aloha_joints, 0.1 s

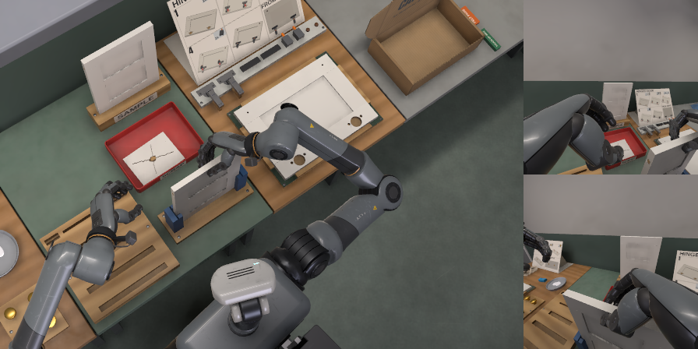R joints -16 72 44 130 -78 71 -135, 389 -213 309, 3 63 -78, 100 -4 0, 10, tips 17 31 124, 25 58 124, 6 57 123, -13 56 121. L joints 56 64 -19 124 -97 65 -108, 434 -12 374, -3 -71 -70, -98 18 -13, 35, tips 17 -21 123, 26 -72 125, 6 -73 124, -15 -72 120. Torso joints 566. Base. Camera -44 216 1929, 19 -30 -94, -70 -71 8
[0.984, 1.111, -0.333, 2.169, -1.692, 1.137, -1.886, 0.37, 0.017, -0.021, 0.123, 0.026, -0.072, 0.125, 0.006, -0.073, 0.124, -0.015, -0.072, 0.120, -0.272, 1.249, 0.763, 2.277, -1.354, 1.240, -2.360, 0.10, 0.017, 0.031, 0.124, 0.025, 0.058, 0.124, 0.006, 0.057, 0.123, -0.013, 0.056, 0.121, 0.566, 0.000, 0.000, 0.000]

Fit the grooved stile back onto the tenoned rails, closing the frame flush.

[0.985, 1.110, -0.333, 2.168, -1.692, 1.138, -1.886, 0.37, 0.017, -0.021, 0.123, 0.026, -0.072, 0.125, 0.006, -0.072, 0.124, -0.015, -0.072, 0.120, -0.272, 1.249, 0.761, 2.277, -1.356, 1.240, -2.358, 0.12, 0.017, 0.031, 0.124, 0.024, 0.059, 0.124, 0.006, 0.057, 0.123, -0.013, 0.058, 0.120, 0.566, 0.000, 0.000, 0.000]
